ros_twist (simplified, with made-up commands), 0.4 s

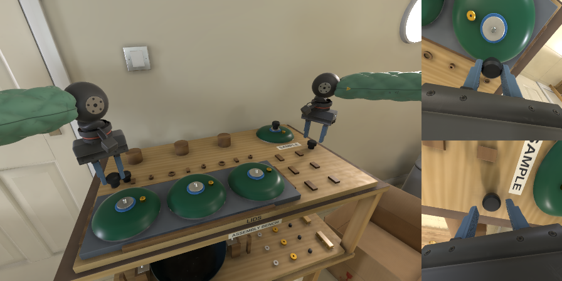R 745 -402 74, 0 0 -100, 91 42 0, 51. L 662 339 131, 1 0 -100, -25 97 0, 34. Base. Camera 182 187 455, 85 -23 -47, -28 -96 -4

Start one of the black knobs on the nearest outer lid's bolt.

right_twist: {linear: {x: 0.000, y: 0.000, z: 0.000}, angular: {x: 0.00, y: 0.00, z: 0.00}}
right_gripper: {position: 0.051}
left_twist: {linear: {x: -0.104, y: -0.048, z: -0.009}, angular: {x: 0.00, y: 0.01, z: 0.70}}
left_gripper: {position: 0.025}
cmd_vel: {linear: {x: 0.000, y: 0.000}, angular: {z: 0.000}}
